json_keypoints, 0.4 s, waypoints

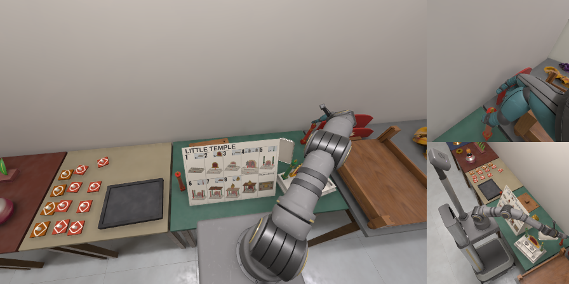R 577 -448 190, 52 23 -82, 41 -91 0, 34, tips 13 8 104, 13 71 106, 5 37 62. Base. Camera 15 149 789, 62 -7 -78, -12 -99 0
{"arm": {"points": [514.1, -475.8, 288.3, 565.9, -423.1, 190.0, 587.9, -472.2, 190.0], "thumb": [12.8, 7.6, 104.5], "index": [12.9, 71.2, 105.7], "middle": [5.5, 36.7, 62.0]}, "base": [0.0, 0.0, 0.000]}

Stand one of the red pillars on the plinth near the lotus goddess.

{"arm": {"points": [514.1, -475.8, 280.3, 567.0, -425.6, 182.0, 586.8, -469.7, 182.0], "thumb": [12.8, 12.6, 104.5], "index": [12.9, 68.2, 105.7], "middle": [4.7, 36.8, 61.7]}, "base": [0.0, -0.2, 0.000]}
